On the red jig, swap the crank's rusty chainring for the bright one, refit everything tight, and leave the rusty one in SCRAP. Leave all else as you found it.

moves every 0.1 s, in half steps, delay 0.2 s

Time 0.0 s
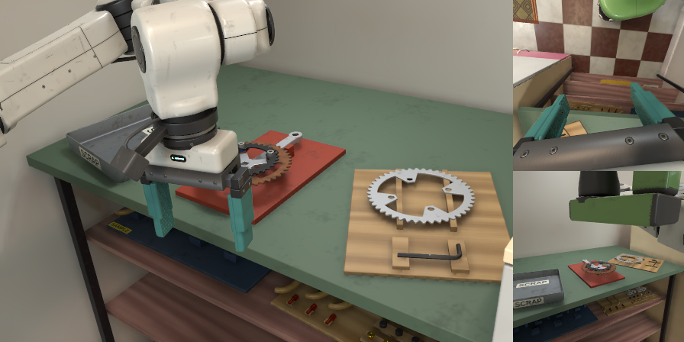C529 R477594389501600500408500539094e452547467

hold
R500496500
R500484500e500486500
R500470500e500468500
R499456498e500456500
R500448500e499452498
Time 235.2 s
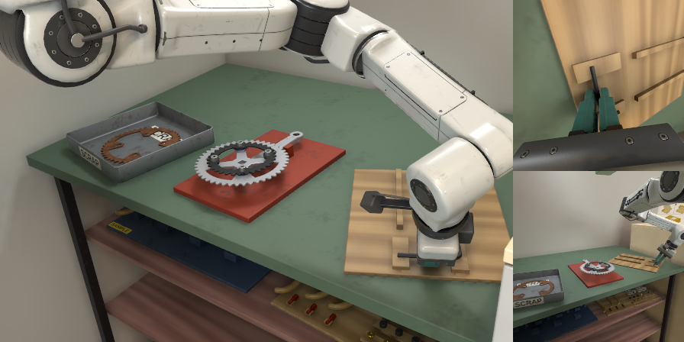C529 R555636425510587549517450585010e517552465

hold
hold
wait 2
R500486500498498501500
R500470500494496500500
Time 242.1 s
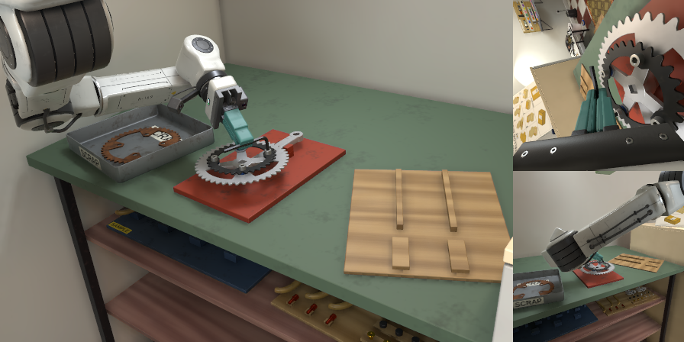C529 R487616492539550423476587544005e400583486

R503500495500486500500
hold
hold
R500498500
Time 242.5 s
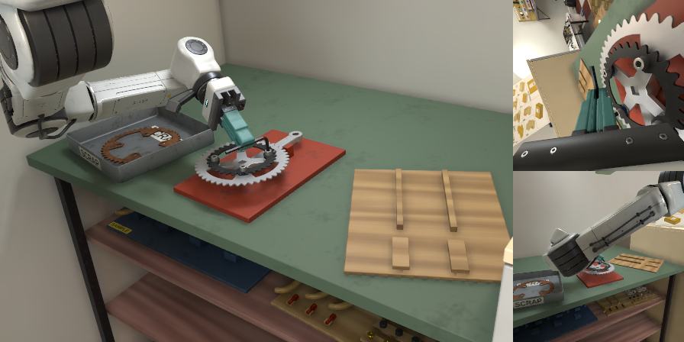C529 R487616492545550426473587542005e397585483

R500496500
R500492500
R500490500
hold
hold
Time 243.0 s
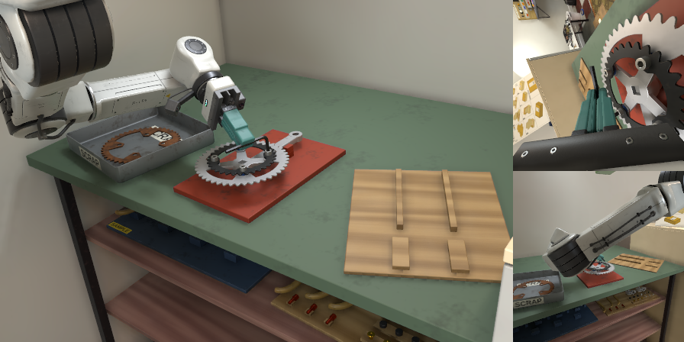C529 R487615492545550426473587542005e397585483

hold
hold
R500498500
hold
hold
R501500498
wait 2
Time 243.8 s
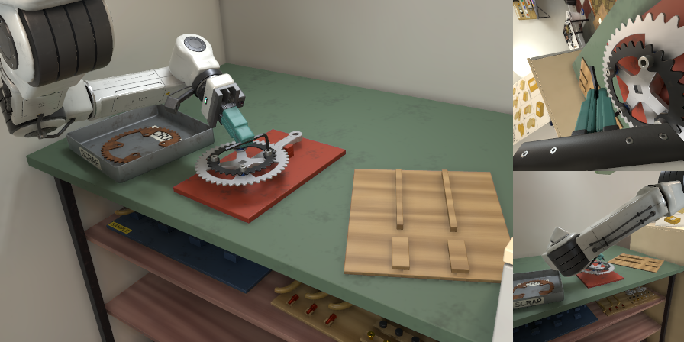C529 R487614492545550426472587542005e396585483

hold
R500490500500494500500
R496480501500486500500
R480484495500476500500
R466494489500470500500e439512443
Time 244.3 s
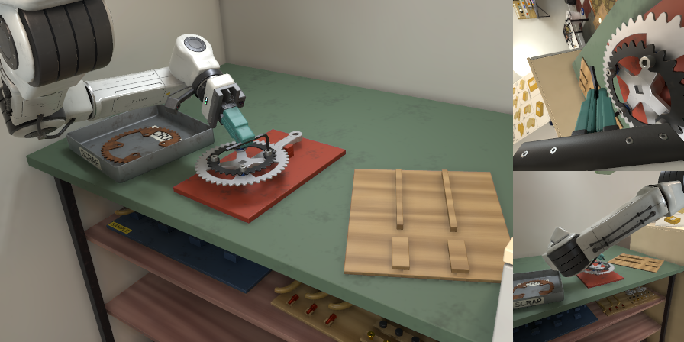C529 R488614492546550427472587541005e396585482

R456498486500468500500
R452498487500468500500
R452498487500466500500
R452498485498466501500
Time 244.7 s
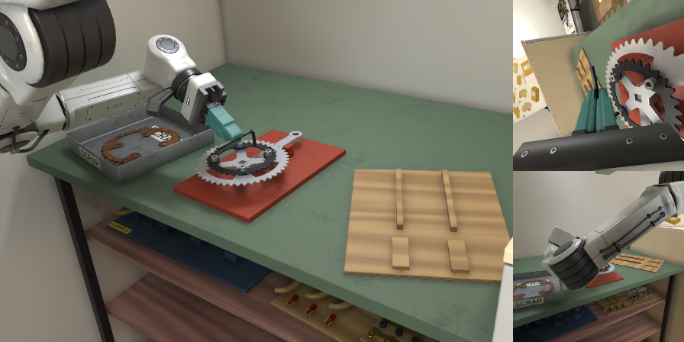C529 R481612490560550438464586535005e384587471

R454498486498468501500
R459500489499472498500
R471504492500478500500e473506437
R482506497500484500500e484502459
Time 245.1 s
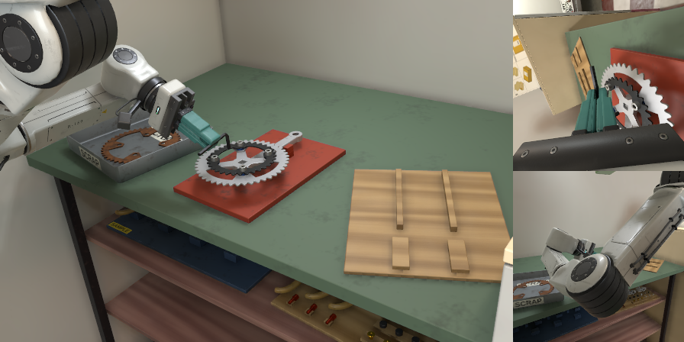C529 R471612487573550454456587524005e373591452

R491504498500492500500
hold
hold
hold
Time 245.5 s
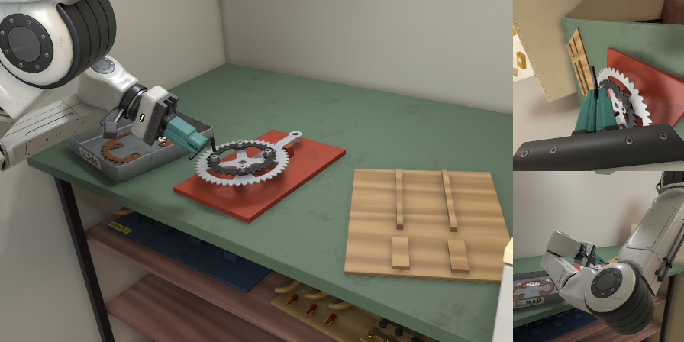C529 R467613486579550464454587519005e370592443

hold
R500506500498498501500
R502512499
R502512499499498502500
R499510498
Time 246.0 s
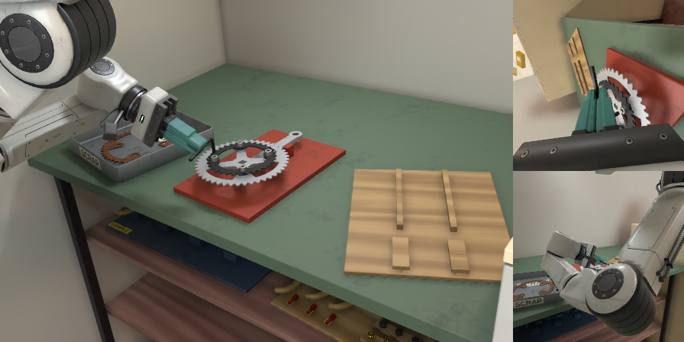C529 R467613486579550464454587518005e370592442

R499508498
R500508500
hold
hold
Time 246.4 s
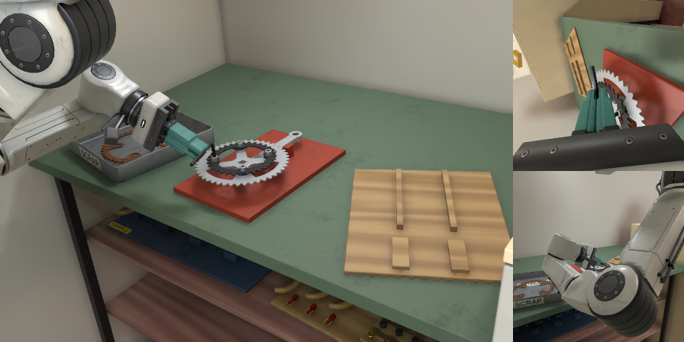C529 R467616486579550464453586517005e370593442

hold
R496500501500514500500
R490500503500528500500
R487500506500534500500
R489500505500534500500
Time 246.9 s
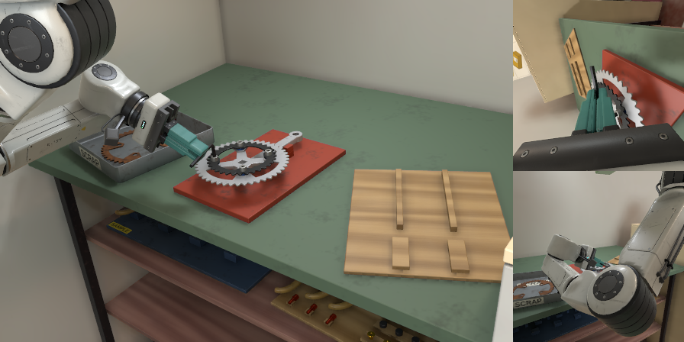C529 R467616486577551461453586519005e371593443

R490498507500534500500
R490498507501534498500
R490498507501534498500e520474561
R490498509502536499500
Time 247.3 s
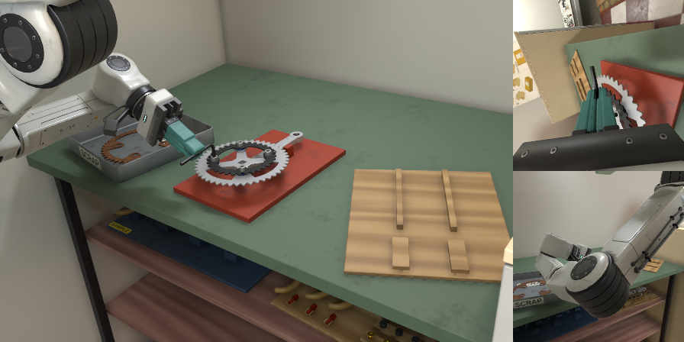C529 R464616487566550444459586529005e374589456

R490498509502536499500
R492498509500534500500
R494498508500522500500
hold
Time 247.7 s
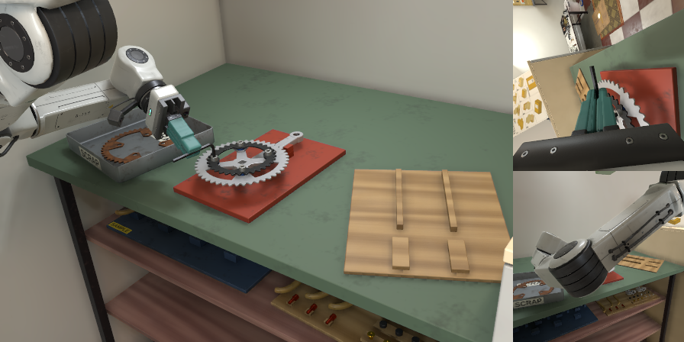C529 R462616489551550430467586538005e378584468

hold
R501498498501492498500
R505498494500482500500
R505496496
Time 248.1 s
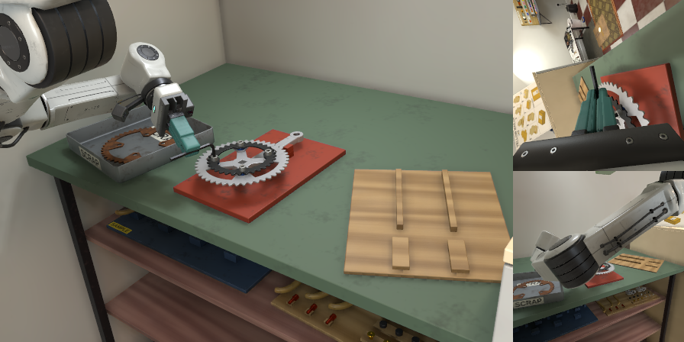C529 R462616490544550425470586541005e381583472

R502494499500494500500
R502492499
R500490500
R500494500
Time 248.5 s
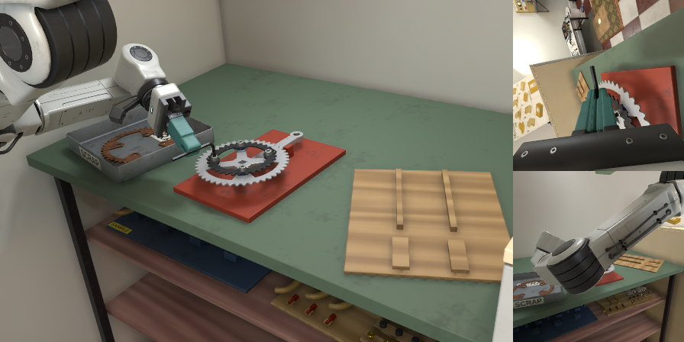C529 R462616489549550429467586538005e379584468

hold
hold
R505490503500494500500
R513480509500486500500
